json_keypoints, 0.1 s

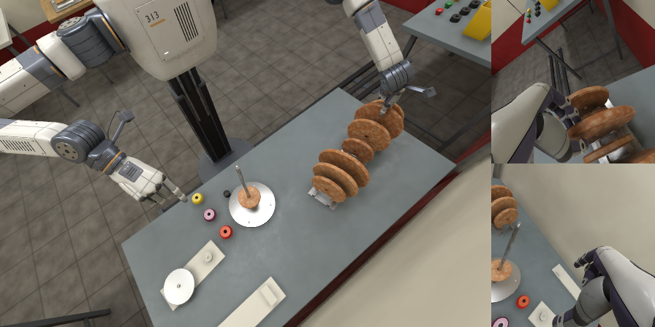R 468 -275 1125, 13 6 -99, 90 41 14, 60, tips 15 -5 124, 15 98 125, 6 43 74, -10 41 66, -21 39 59. L 582 531 902, 3 -13 -99, 22 -97 13, 19, tips 15 -14 124, 21 -47 121, 4 -48 120, -10 -38 59, -21 -38 54. Base. Camera 797 -174 1634, -45 17 -87, 59 80 -15
{"right": {"points": [452.5, -282.1, 1244.0, 431.7, -291.3, 1119.6, 504.1, -258.7, 1130.9], "thumb": [14.8, -4.6, 124.2], "index": [15.2, 98.0, 125.4], "middle": [6.0, 43.2, 73.8], "ring": [-10.0, 40.6, 66.0], "little": [-21.4, 39.3, 59.2]}, "left": {"points": [578.0, 546.2, 1020.7, 586.2, 512.0, 904.4, 577.8, 549.5, 899.2], "thumb": [15.3, -14.0, 124.0], "index": [21.1, -47.4, 120.8], "middle": [3.9, -48.3, 119.8], "ring": [-9.8, -38.0, 59.2], "little": [-21.1, -37.7, 54.4]}, "base": [0.0, 0.0, 0.000]}

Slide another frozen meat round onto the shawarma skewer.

{"right": {"points": [452.4, -282.2, 1244.0, 431.6, -291.3, 1119.5, 504.0, -258.7, 1130.9], "thumb": [14.9, -4.4, 124.0], "index": [14.9, 98.8, 124.8], "middle": [6.0, 43.0, 74.0], "ring": [-10.1, 40.4, 65.8], "little": [-20.8, 39.6, 59.3]}, "left": {"points": [577.5, 546.7, 1021.1, 584.0, 521.5, 903.5, 579.6, 540.8, 900.9], "thumb": [15.3, -35.0, 125.0], "index": [20.1, -40.4, 115.9], "middle": [4.9, -37.3, 110.8], "ring": [-9.9, -37.9, 58.8], "little": [-20.6, -37.7, 55.1]}, "base": [0.0, 0.1, 0.000]}
